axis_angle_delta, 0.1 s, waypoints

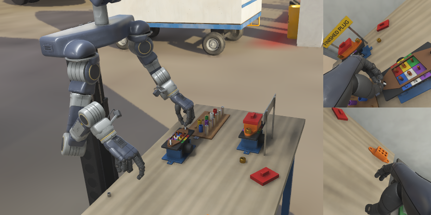R 383 -393 1007, 0 0 -100, 100 1 0, 69, tips 15 5 125, 24 88 126, 6 89 126, -10 40 66, -21 39 60. L 365 84 970, 0 0 -100, -100 -1 0, 5, tips 15 -37 124, 24 -57 125, 6 -57 125, -10 -42 56, -22 -41 51. Base. Camera 992 -1176 1668, -47 79 -40, 87 48 -7

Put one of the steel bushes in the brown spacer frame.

right position: 0.0 0.1 0.0; rotation: 0.69 -0.35 0.64 0.4; gripper: 7.0; thumb: 0.0 0.0 0.0; index: 0.0 0.0 0.0; middle: 0.0 0.0 0.0; ring: 0.0 0.0 0.0; little: 0.0 0.0 0.0
left position: -0.1 0.1 -1.6; rotation: 0.41 -0.32 -0.85 0.7; gripper: 0.0; thumb: 0.0 -0.9 -0.3; index: -0.1 0.5 -0.2; middle: 0.0 0.5 -0.2; ring: 0.0 0.0 0.0; little: 0.0 0.0 0.0
base: 0.0 0.0 0.0
